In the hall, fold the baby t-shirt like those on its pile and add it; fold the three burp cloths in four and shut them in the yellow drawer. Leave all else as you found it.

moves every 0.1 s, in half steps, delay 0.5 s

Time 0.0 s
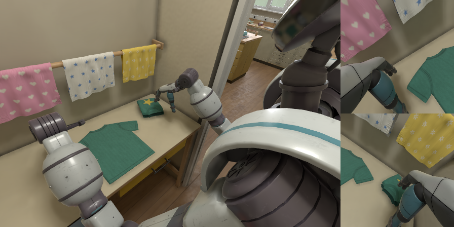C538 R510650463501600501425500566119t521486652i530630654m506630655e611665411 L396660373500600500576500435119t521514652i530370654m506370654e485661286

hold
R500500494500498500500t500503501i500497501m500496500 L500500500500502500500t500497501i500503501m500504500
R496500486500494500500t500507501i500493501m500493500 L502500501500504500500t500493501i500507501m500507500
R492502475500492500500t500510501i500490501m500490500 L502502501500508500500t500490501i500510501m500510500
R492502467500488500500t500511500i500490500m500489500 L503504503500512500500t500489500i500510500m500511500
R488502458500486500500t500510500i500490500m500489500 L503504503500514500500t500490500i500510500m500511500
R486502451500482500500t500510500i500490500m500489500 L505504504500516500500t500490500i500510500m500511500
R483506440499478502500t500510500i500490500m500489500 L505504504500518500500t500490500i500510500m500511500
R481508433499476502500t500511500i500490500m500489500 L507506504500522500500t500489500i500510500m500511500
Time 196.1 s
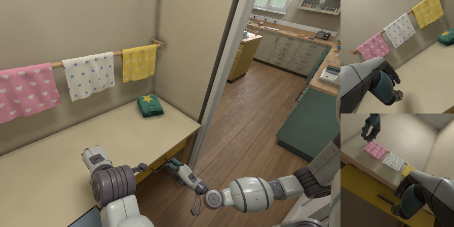C538 R522694380439553558462415537028t522534653i530582655m506583655e675653349 L449644341476594525565534432022t521463653i529420655m506420654e525642213

R483512514
R482512519
R482514519
R480514517
R482512516
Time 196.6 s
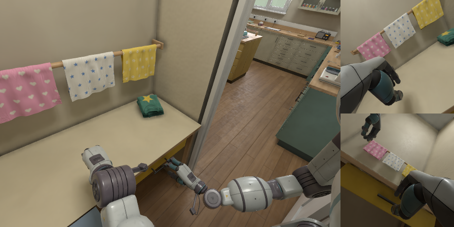C538 R521695382439553558462415537028t522534653i530582655m506583655e673654350 L449644341476594525565534432022t521463653i529420655m506420654e525642213

R485510513
R489510509
hold
hold
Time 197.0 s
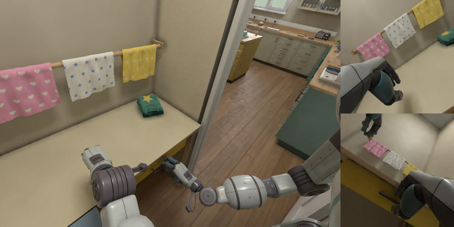C538 R517698386439553558462415537028t522534653i530582655m506583655e668655352 L449644341476594525565534432022t521463653i529420655m506420654e525642213

hold
Rt500505500i500496500m500496500
Rt500506500i500494500m500495500
Rt500506500i500494500m500494500
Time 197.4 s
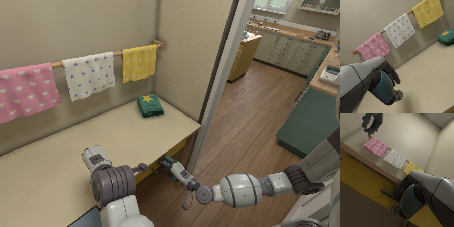C538 R514700388439553558462415537028t522534653i530582655m506582655e666655353 L449644341476594525565534432022t521463653i529420655m506420654e525642213

Rt500505500i500494500m500494500
Rt500505500i500494500m500494500
Rt499505500i500494500m500494500
Rt499505500i500494500m500494500
Rt500505500i500494500m500494500
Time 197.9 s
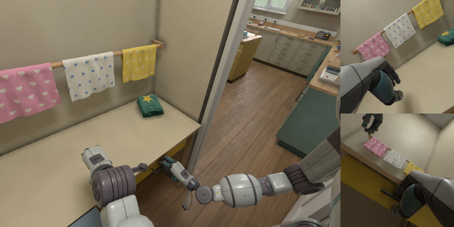C538 R514700388439553558462415537020t522538653i530578655m506578655e666655353 L449644341476594525565534432022t521463653i529420655m506420654e525642213

Rt500505500i500498500m500499500
Rt500501500i500497499m500498499
Rt501514495i500488495m500494497
Rt503527488i499479491m501489494
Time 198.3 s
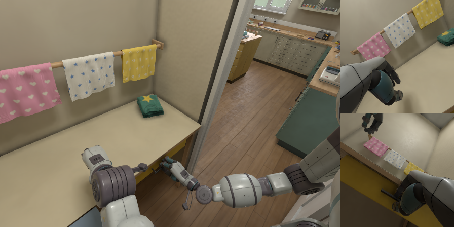C538 R514700388439553558462415537007t521544653i530571655m506571655e666655353 L449644341476594525565534432022t521463653i529420655m506420654e525642213

Rt505536482i499473487m501486493
hold
Rt504532484
Rm501492496
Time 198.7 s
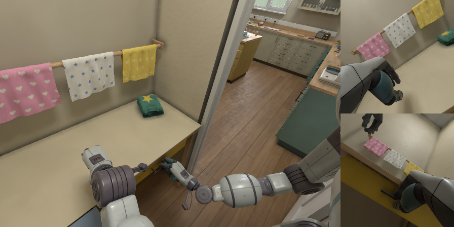C538 R514700388439553558462415537000t521548653i530568655m506569655e666655353 L449644341476594525565534432022t521463653i529420655m506420654e525642213

Rm501493496
hold
hold
hold
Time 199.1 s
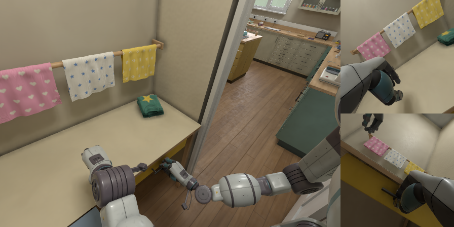C538 R514701388439553558461415537000t522553651i528565654m506563653e665655353 L448644342476594525565534432022t521463653i529420655m506420654e525642213

Re505496512
Re502494530
Re499492541
Re499490541
R506496495
R508500493
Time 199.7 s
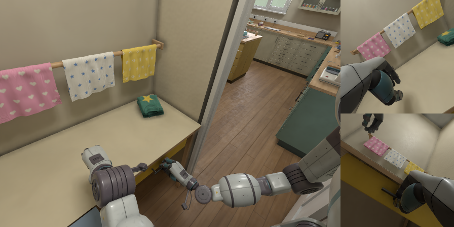C538 R514701388439553558461415537000t522553651i528565654m506563653e665655354 L448644342476594525565534432022t521463653i529420655m506420654e525642213

R512500489
R515498487
R520498483
R521496482
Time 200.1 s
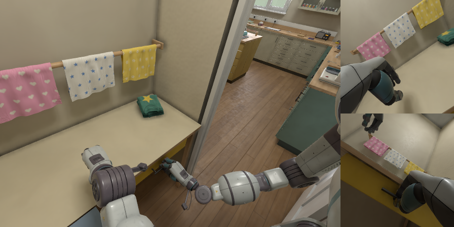C538 R514701388439553558461415537000t522553651i528565654m507563653e664654361 L448644342476594525565534432022t521463653i529420655m506420654e525642213

R526496478t504529486i500475488
R530498474
R533496468499500498500
R535496467496500495500
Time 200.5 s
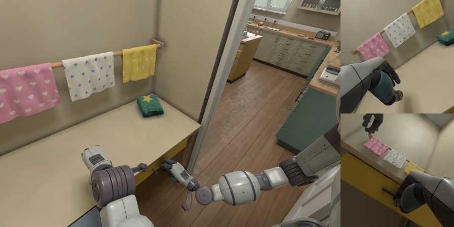C538 R515701387439553558462415537000t521554651i528565654m507562652e665653360 L448645341476594525565534432022t521463653i529420655m506420654e526642213

R538496464498498494500
R539496463498498494500
R539496463496500495500t503528486m500494497
R539496463495500494500
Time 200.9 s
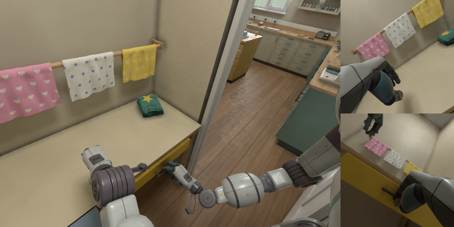C538 R520702383439554558461416537000t522555651i530565654m507562652e670653359 L448644342476594525565534432022t521463653i529420655m506420654e526642213

R541496462495500494500
R541496462496500495500
R541496462496500495500
R539496463495500494500
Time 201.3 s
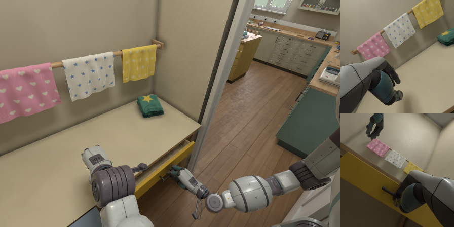C538 R526702376441558556458418540000t522555651i530565654m507562652e677652355 L448644342476594525565534432022t521463653i529420655m506420654e526642213

R538496464495498494500
R535496467496498495500
R532496470499500496500m501492496
R529496472499500496500e522492494
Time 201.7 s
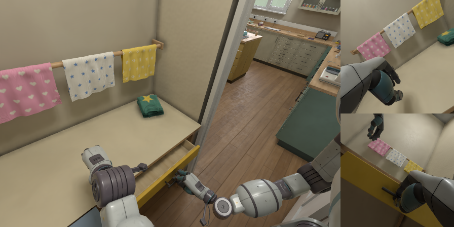C538 R534702369443562554455422543000t522555651i530565654m506562652e683650352 L448644341476594525565534432022t521463653i529420655m506420654e526642213

R524496476497500497500e517492507
R521496482e512492514
R514496488e505496509
hold
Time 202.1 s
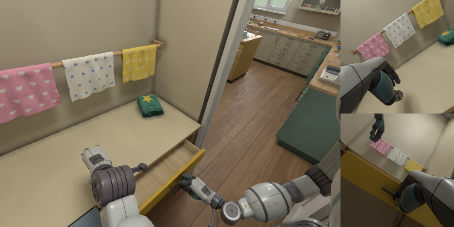C538 R540702363445566551452425546000t522555651i530565654m506562652e689648349 L448644342476594525565534432022t521463653i529420655m506420654e525642213

hold
hold
hold
Re497496530
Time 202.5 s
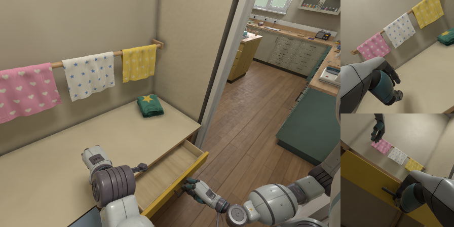C538 R544702360447568550451427547000t522554651i530565654m507562652e691647351 L448644342476594525565534432022t521463653i529420655m506420654e525642213

Re485494556
R505496496e479494567
Re476494566
Re474492565
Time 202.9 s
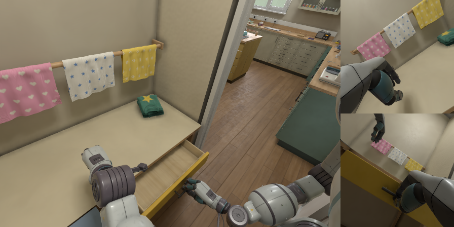C538 R544702360447568551451427547000t522554651i530565654m507562652e691647351 L448644341476594525565534432022t521463653i529420655m506420654e525642213

Re472490562
Re469490559
Re466490559
Re465490557
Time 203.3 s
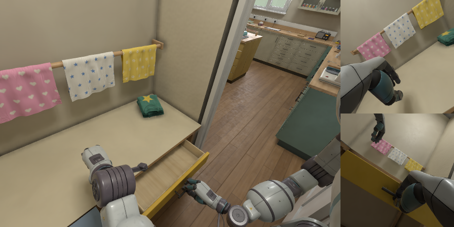C538 R544702359447568550451427547000t522554651i530565654m507561652e686647363 L449645342476594525565534432022t521463653i529420655m506420654e526642213

Rt503528487i498474487e462488554
R503496497e463488551
Re461486550
Re457486548
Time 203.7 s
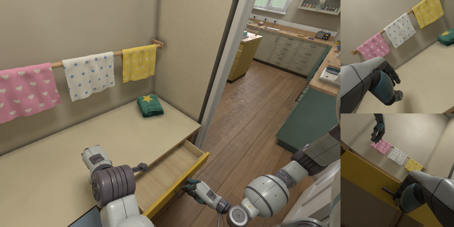C538 R544702359447568550451427547000t522554651i530565654m507561652e679645375 L449645341476594525565534432022t521463653i529420655m506420654e526642213

Rt505530485e456484547
Re457486543
R508496493499500496500
R512498489498500494500
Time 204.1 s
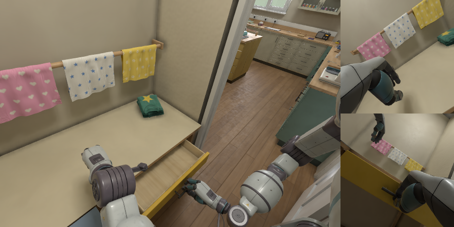C538 R544702359447568550451427547000t522554651i530565654m507561652e671643386 L449644341476594525565534432022t521463653i529420655m506420654e525642213

R520498483
R524498479497498497500
R527498476
R527498476499500498500
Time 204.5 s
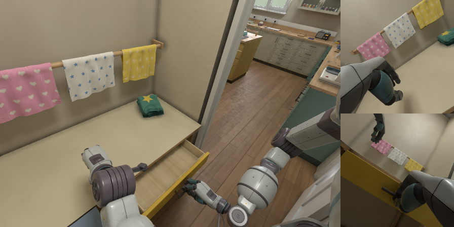C538 R544702359447569550450427547000t522554651i530565654m507561652e663641393 L448645342476594525565534432022t521463653i529420655m506420654e526642213

R527498476499500498500
R526498475497500497500
R527498476
R527498476
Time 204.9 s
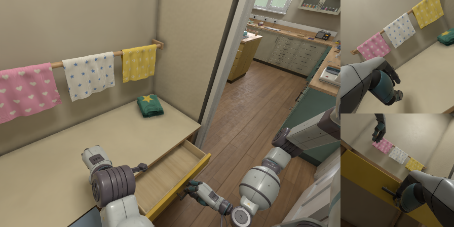C538 R548702356448571548449429549000t522555651i530565654m507561652e665640392 L448644341476594525565534432022t521463653i529420655m506420654e525642213

R527498476500498497500
R526498478
R526498478499500498500
R524498479
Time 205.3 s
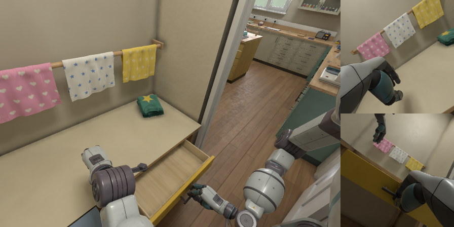C538 R552702352450572548448431550000t522555651i530565654m507561652e668641390 L448644341476594525565534432022t521463653i529420655m506420654e525642213

R523498480
R520498483
R517498486
R515498487
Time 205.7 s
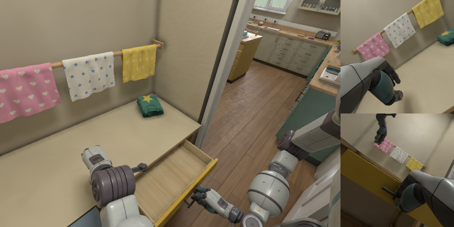C538 R556702348450573547447432550000t522555651i530565654m507561652e670641389 L448644341476594525565534432022t521463653i529420655m506420654e525642213

Re500498503
hold
hold
hold
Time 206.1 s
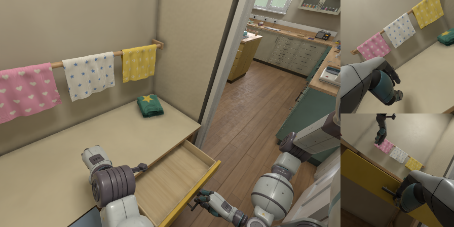C538 R559702345451573547447432551000t522555651i530565654m507561652e672642387 L448644341476594525565534432022t521463653i529420655m506420654e525642213

R503498497t502519492i499484493m500495498 L500494506t500504500i500497500m500497500
R502498499t500503499i500497499m500499500 L496486511t500507500i500493500m500493500
Rt500499500i499500500m500501500 L495480518t500510500i500490500m500490500
Ri499500500 L493478522500502500500
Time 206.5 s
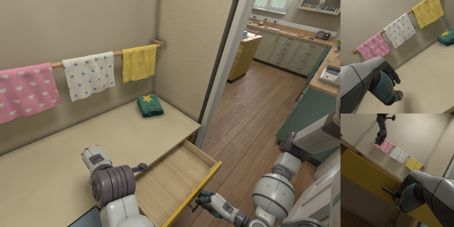C538 R560702345451573547447432551000t522555651i530565654m507561652e672642387 L448644341476594525565534432022t521463653i529420655m506420654e525642213

R502498499t500500499i500500499m500501499 L492472528501502502500
R502496499t500499499i500500499m500501499 L491466532501502502500
R503492497499500498500t500496500i500503499m500505500 L488460537
R505488496497500497500t500490501i500507500m500511501 L484454543500502500500
R508484493496500495500t500487502i500510501m499514502 L484450546501502502500
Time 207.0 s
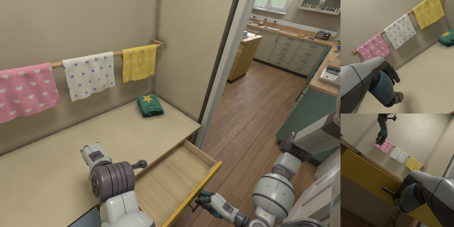C538 R560702344451573547447432550000t522553652i530567655m507562653e672642387 L448641344476594525565535432039t521471653i529412655m506412654e522641217

R510480494495500494500t500487501i500507500m499513501 L484446549501504502500
R512474492491500489500t500494501m499506501 L483444550
R511466491488500486500t500499500m499500500 L481442551503502500500
R509458489485500486500m500498500e510488515 L481442548503502500500
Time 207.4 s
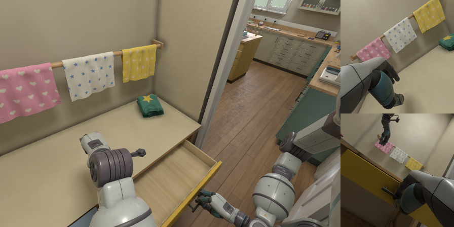C538 R560701344451574546447433551000t521549651i530569654m507567653e672641388 L445634352476594526564535432043t521474653i529410655m506410654e515641226

R508452493484500485500m500498500e509486519 L480442547501502502500
R503444500484500482500e506486522 L480440547501502502500
R500440506486500483500e503488521 L481440548
R495450510489500488500e499488520 L481438546
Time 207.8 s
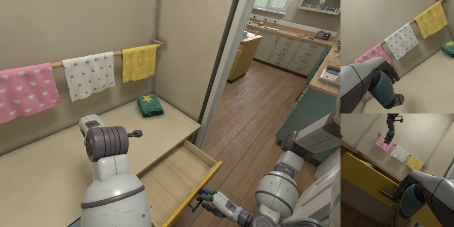C538 R563696342456579542443439554022t521537653i530577654m506580654e675640389 L442622362476593527562536430043t521474653i529410655m506410654e506637238

R491462514493498492500e497490518 L480436544
R485456519496498495500e493488522 L480436544
R483448523495496494500e488486529 L480442544
R475440530493496492500e484482533 L480434544
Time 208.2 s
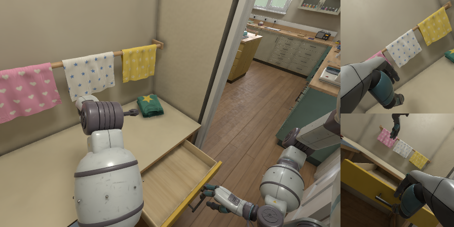C538 R564686341466588533436453560019t521538653i530578654m506578654e676637393 L437609372476593528561537430043t521474653i529410655m506410654e498632251

R474442534492496491500e481482533 L479440545
R471446533e478484530 L476442545
R469450535e476488527 L473444545500500500500
R467452535e474490525 L470444548499500498500
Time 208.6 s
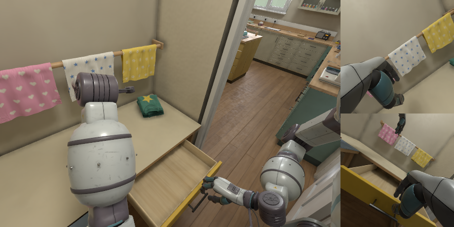C538 R562676344470591528433460562019t522538653i530578654m506578654e675634398 L433597382476593528561537430043t521474653i529410655m506410654e490625264

R465452536e474488525 L468450549497500497500
R461454540e471486525 L468454549497500497500
R460456543e470486526 L470458545497500497500
R460460543e470486526 L470466539
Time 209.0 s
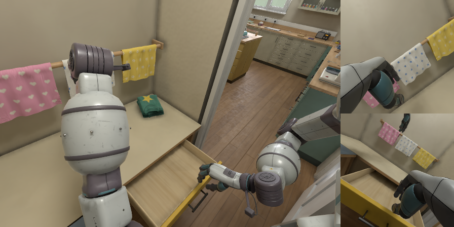C538 R557665351474594523429466562019t521538653i530578654m506578654e670631404 L428584392476593528561537430043t521474653i529410655m506410654e484615277

R456462544e470484526 L475470535499500498500
R453464544498500501500e469482525 L478472530
R456468544e471482525 L481480524497500500500
R467478535e477486520 L485490519
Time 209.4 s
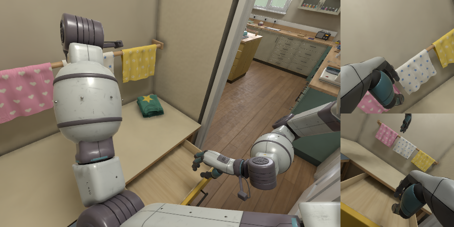C538 R549655359474594523429465562019t521538653i530578654m506578654e664628410 L422573402478594526562534429043t521474653i529410655m506410654e479604289

R474484525 L488486516500500500500
R486492512 L494490508
hold
hold
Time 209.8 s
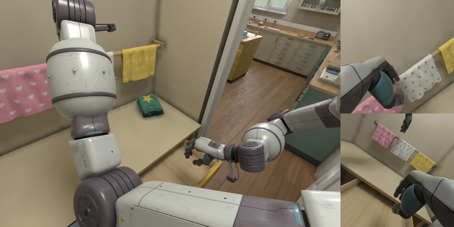C538 R540647368474594522429466562019t522538653i530578654m506578654e658625415 L417567409480595524562532428043t521474653i529410655m506410654e477596296

hold
R500500500
hold
L498502501
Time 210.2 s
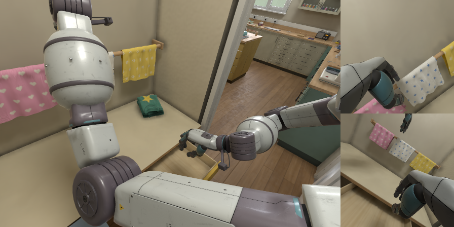C538 R535644372474594522429466562019t521538653i530578654m506578654e656623417 L415565412480595523562531428043t521474653i529410655m506410654e477594299

L500500503
R500500500
hold
hold
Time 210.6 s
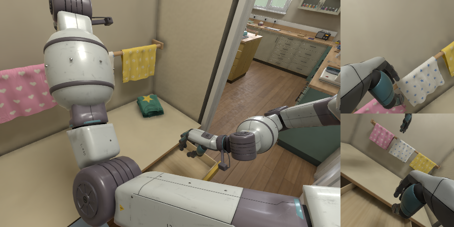C538 R535644372474594522429466562019t521538653i530578654m506578654e656623417 L415565412480595524562531428043t521474653i529410655m506410654e477594298

hold
R497500503
R491500505502500499500
R484502512503500497500
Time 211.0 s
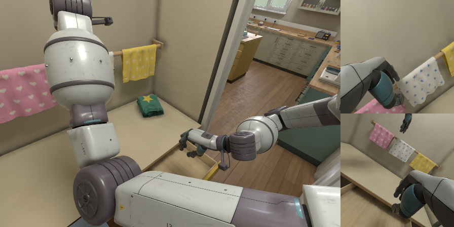C538 R535644372474594522429466562019t521538653i530578654m506578654e656623417 L415565412480595524562531428043t521474653i529410655m506410654e477594299

R473504518503498497500e479492510
R464504526503498497500e473486515
R457502533503498495500e468484518
R449500539503498495500e462482517 L500502500
R440498544503498495500e456480520
R433494551506498495500e450476522
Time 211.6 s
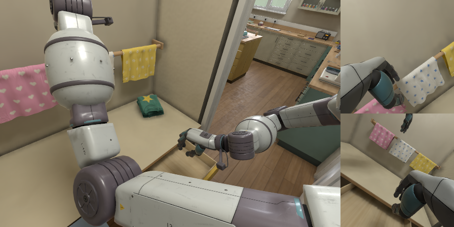C538 R533645374475594524429466561019t521538653i530578654m506578654e653623418 L415565412480595524562531428043t521474653i529410655m506410654e477594299

R427488559506496495500e447470525
R422480563503498495500e444466527
R418474567502498496500e440462526
R414464572502498496500e439456527
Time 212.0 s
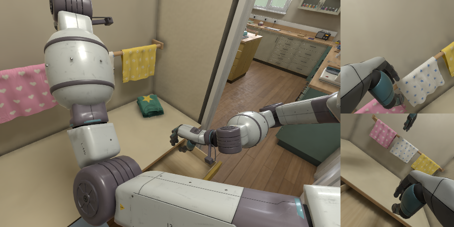C538 R523645381478594526427467559019t521538653i530578654m506578654e645619421 L415565412480595524562531428043t521474653i529410655m506410654e477593298

R413454576502498496500e439448527
R411446575e436444527
R413436576502500499500e436442524
R416428577499500498500e438438523
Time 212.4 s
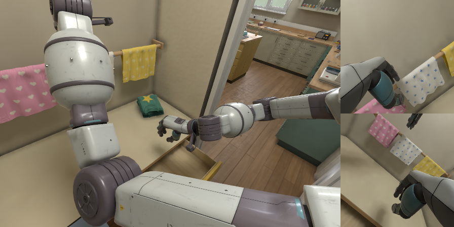C538 R508642394482594528424468557019t521538653i530578654m506578654e632612427 L415566412480595524562531428043t521474653i529410655m506410654e477594298

R416416574e441434520
R420410573497500503500e445430519
R425408566495500504500e448432516
R432402562495500504500e451430514
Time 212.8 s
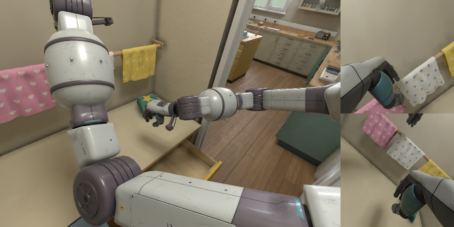C538 R489633410485594529423470556019t522538653i530578654m506578654e619601432 L415565412480595524562531428043t521474653i529410655m506410654e477594299

R437398555495498504500e454430511
R441396551495498507500e460432509
R449402545495498507500e464436508
R455406537495498507500e467440505
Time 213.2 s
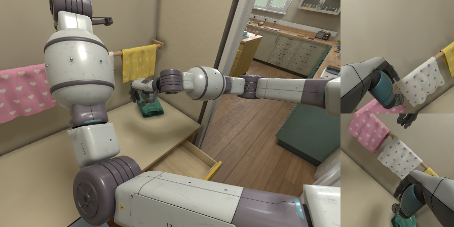C538 R472615425485595528423472557019t521538653i530578654m506578654e606586436 L415565412480595524562531428043t521474653i529410655m506410654e477594298

R461408531495498507500e473444502
R467416529497500508500e477450501
R473426524498500507500e482456500
R480442517497498505500e484464500
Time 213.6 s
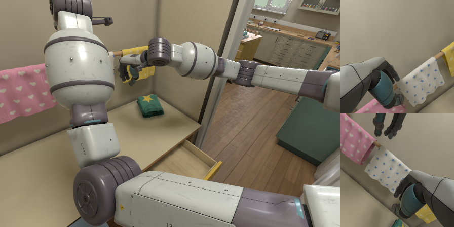C538 R458594437483596524423472557019t521538653i530578654m506578654e597572438 L415565412480595524562531428043t521474653i529410655m506410654e477594298

R485450513e490470501
R488464511498500504500e492478499
R492478507
R497490503
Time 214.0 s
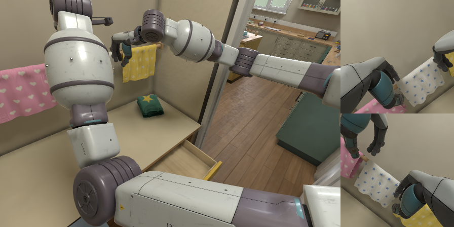C538 R450576443478595521424470557019t521538653i530578654m506578654e591561438 L415565412480595524562531428043t521474653i529410655m506410654e477594298

hold
hold
hold
hold
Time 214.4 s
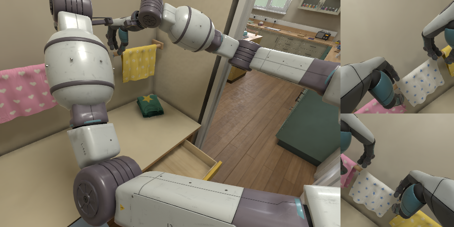C538 R447566446476595519424469558019t521538653i530578654m506578654e589556438 L415565412480595524562531428043t521474653i529410655m506410654e477594298

Re495522494
Re486550483
R499502498e478568474
Re472570468
Re471568464
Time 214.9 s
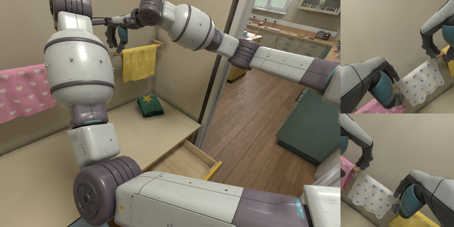C538 R447566446475595519424469558019t521538653i530578654m506578654e589555438 L415565412480595524562531428043t521474653i529410655m506410654e477593298

Re470566460
Re468564454
R499502498e465560451
Re464558447
